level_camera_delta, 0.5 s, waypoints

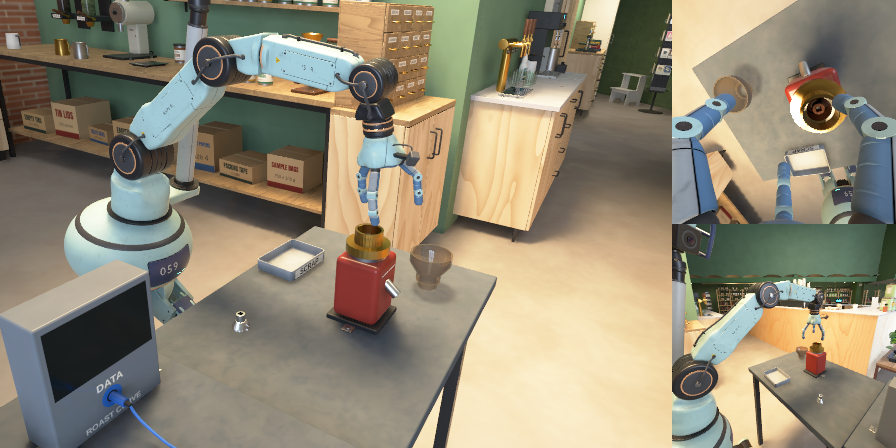R 123 377 966, 18 98 2, -98 19 -12, 119, tips 0 -68 147, 58 34 147, -59 33 146. Base. Camera 626, 2 40 91, 100 -5 0

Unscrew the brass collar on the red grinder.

R470512468502537521499t500501500i501500500m501500500 B500500500
